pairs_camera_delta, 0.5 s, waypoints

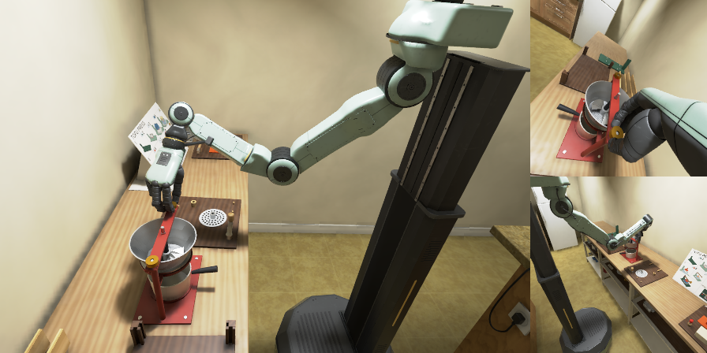R -279 80 897, -7 85 53, -28 49 -82, 19, tips 20 37 148, 31 75 150, 8 76 150, -13 50 71. Base. Camera 809, 7 -84 -53

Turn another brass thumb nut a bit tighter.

position x=-1 y=+1 z=+1 rotation rx=-2.2 ry=+27.4 rz=+17.7 grip=-15 thumb thumb_x=+3 thumb_y=+29 thumb_z=-11 index index_x=-2 index_y=-15 index_z=-5 middle middle_x=-1 middle_y=-16 middle_z=-7 ring ring_x=+0 ring_y=+2 ring_z=-4 | base forward=+0 left=+0 turn_left=+0.0
